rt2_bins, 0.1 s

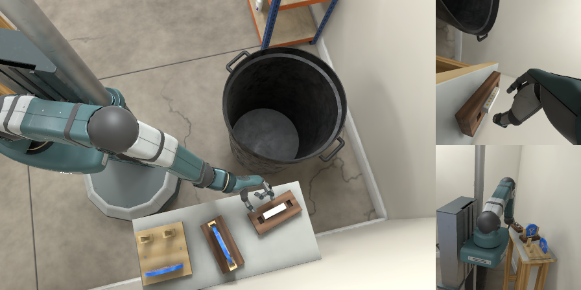R 117 689 958, 58 63 -52, -70 71 8, 38, tips 15 9 124, 15 80 125, 6 44 74. Base. Camera 226 565 1994, -25 -5 -97, -19 98 -1

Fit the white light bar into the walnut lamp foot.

0 128 126 129 128 128 128 180 128 127 128 128 128 128 128 128 128 128 128 128
